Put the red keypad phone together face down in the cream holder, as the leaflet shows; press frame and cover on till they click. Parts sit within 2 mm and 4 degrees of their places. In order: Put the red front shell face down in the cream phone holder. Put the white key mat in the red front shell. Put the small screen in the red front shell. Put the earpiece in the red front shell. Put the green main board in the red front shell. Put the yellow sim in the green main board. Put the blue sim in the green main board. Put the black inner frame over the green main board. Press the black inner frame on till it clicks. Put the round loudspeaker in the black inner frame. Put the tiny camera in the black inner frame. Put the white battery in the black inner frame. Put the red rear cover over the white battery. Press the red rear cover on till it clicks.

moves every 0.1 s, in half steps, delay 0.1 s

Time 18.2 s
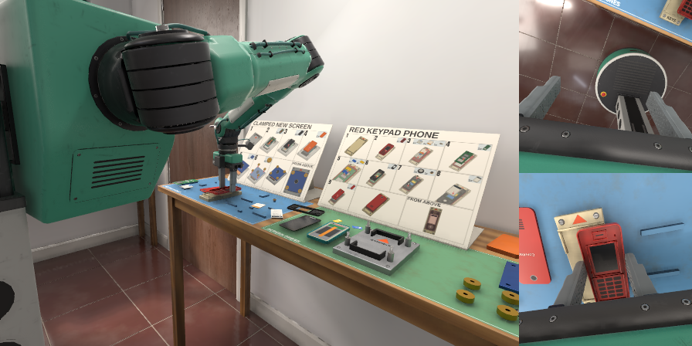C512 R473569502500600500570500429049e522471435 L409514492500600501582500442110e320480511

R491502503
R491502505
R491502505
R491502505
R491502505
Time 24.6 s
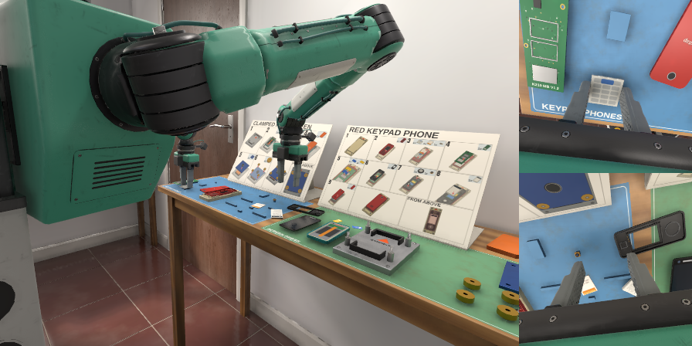C512 R525558482500600500570500429054e553464402 L432575526499600500569501428038e340503519

L522450477e521482507
L553446450e548478516
L581456424
L595476412502498500500
L596494410
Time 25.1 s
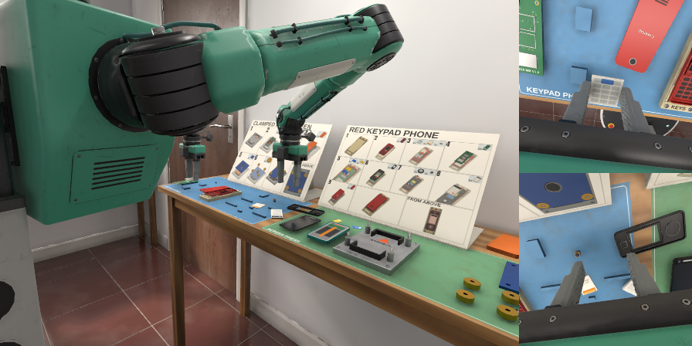C512 R525558482500600500570500429054e553464402 L442564517499600500569501428038e349499522

L587508415
L569514434e585510502
L541520460
L517520481
hold
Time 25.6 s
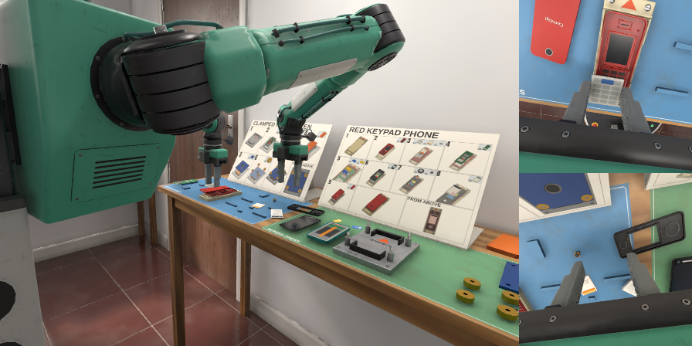C512 R525558482500600500570500429054e553464402 L462567498500600501570501429038e373503523

hold
hold
hold
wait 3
L498498500
hold
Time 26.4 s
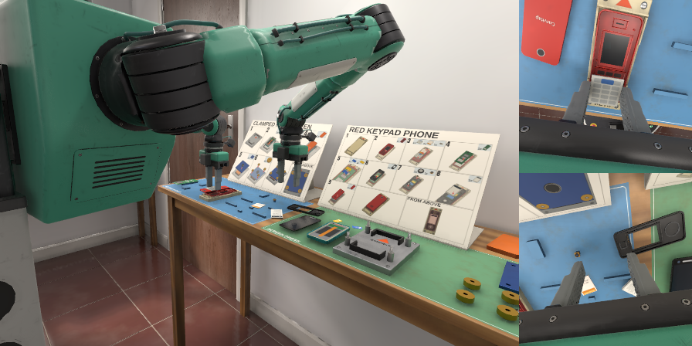C512 R525558482500600500570500429054e553464402 L462568498500600501570501429038e373503523

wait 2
L500500498
L502506498
L505510497
L505510497
L503508496500502500500
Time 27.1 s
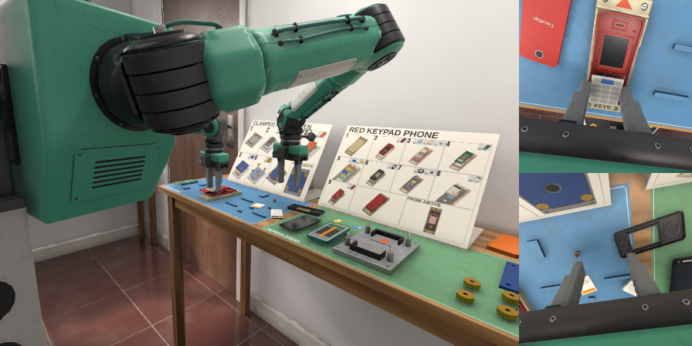C512 R525558482500600500570500429054e553464402 L463569498500600501570501429038e374503523

L498508498
L498510498500500500500
L498510500
L500506498
L498498498
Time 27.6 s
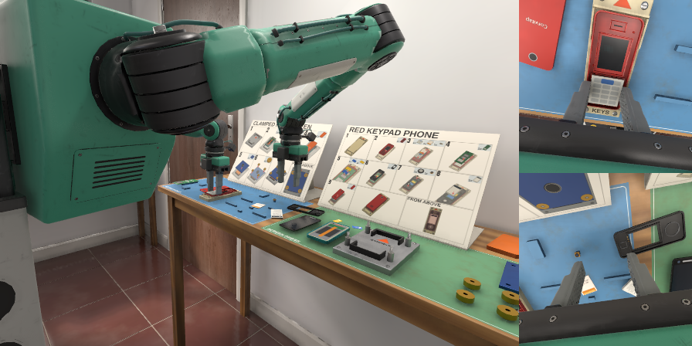C512 R525558482500600500570500429054e553464402 L463572498500600500570500428038e374505523

hold
hold
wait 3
L500498500500500500510
L500498500500500500508
R500498498
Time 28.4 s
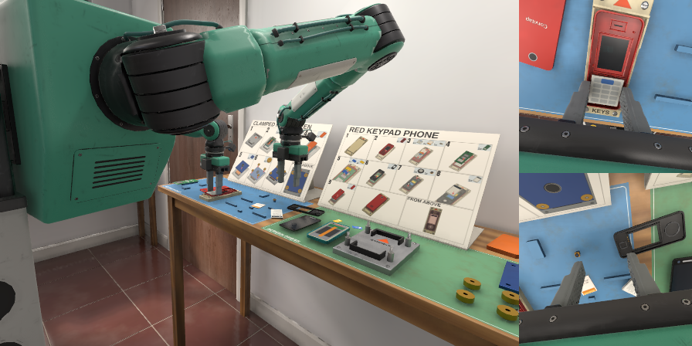C512 R525558482500600500570500429054e553464402 L463572498500600500570500428048e374505523

R513498484 L503484496
R528498466 L507466493
R555498438 L536460477500496500500
R577498415 L569464461500490500500
R591500401e552526389 L591474452502484500500
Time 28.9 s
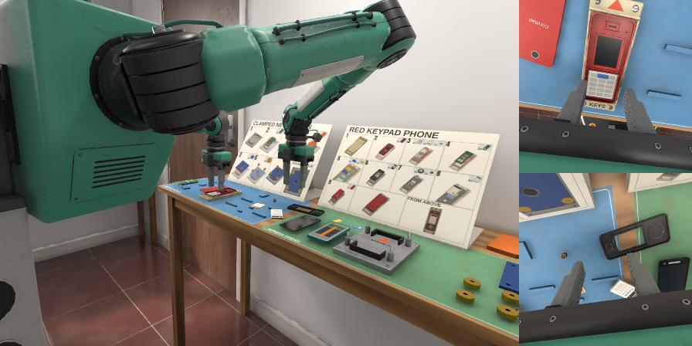C512 R534558473500600500570500429054e559464389 L468566495500600500571500430046e382503523

R593500400e547530384 L595486449502482500500
R586498405e536530390 L596498447500482500500
R577496413e526534399 L593504448500482500500
R557498434e516528426 L584518455500484500500
R537498457e507514457 L573530461500486498500
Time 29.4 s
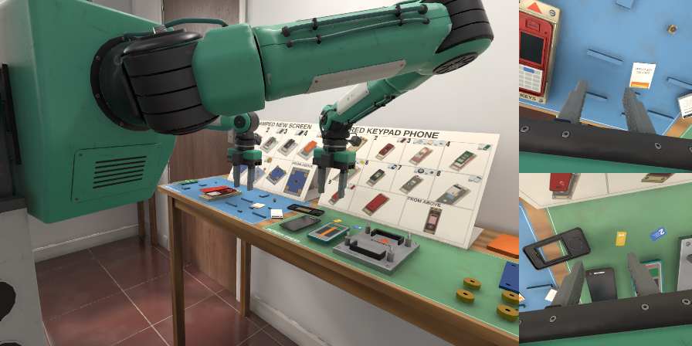C512 R555558451500600501570501429054e568470364 L492564483499600501581501441046e405504517

R515498482e503506484 L544536477
R503498494 L517532493500496498500
L500520500
hold
hold
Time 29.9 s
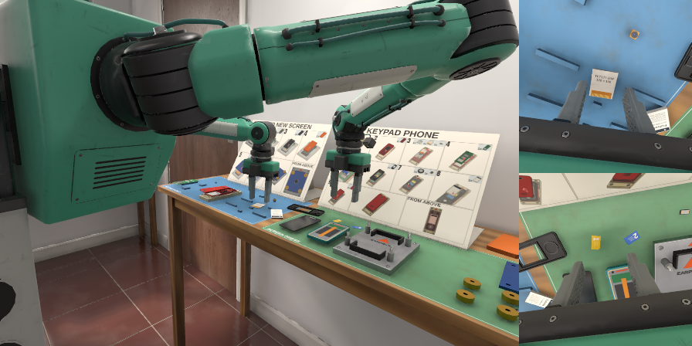C512 R560558445500600500570500429054e569472357 L503572477499600500585501447046e416508511

L498498500
hold
hold
R496496501
R494496501 L496498501
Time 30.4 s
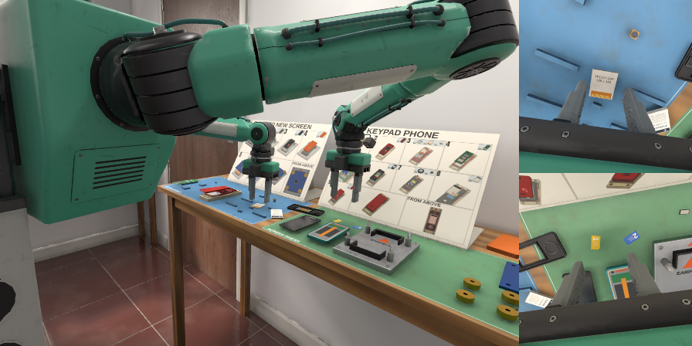C512 R560558445500600500570500429054e569472357 L503572477499600501585501447046e416508511

hold
L496498499
hold
hold
L498500500500500500497
L496504501
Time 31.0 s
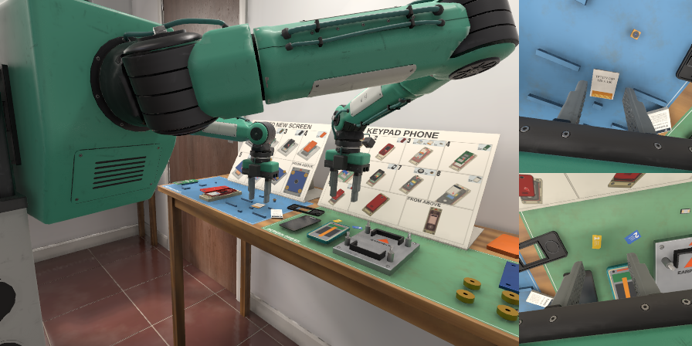C512 R560558445500600500570500429054e569472358 L502572477499600501585501447045e416508511

L496508501
L496510499
L496510499500500498500
L494510499
L494510501
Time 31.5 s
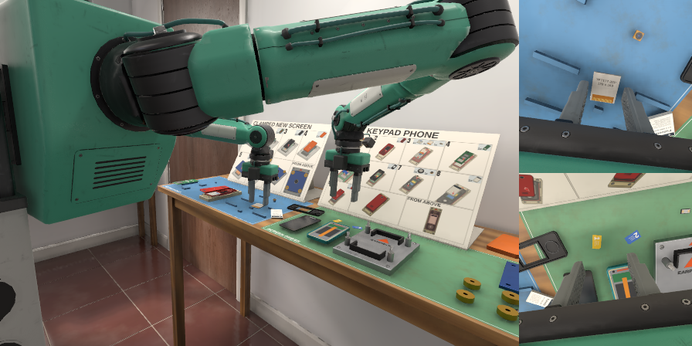C512 R560558445500600500570500429054e569472358 L502575478500600501585500447043e415510511

L496510499
L498508500
L498508500e502500498
L498498500e502502498
hold
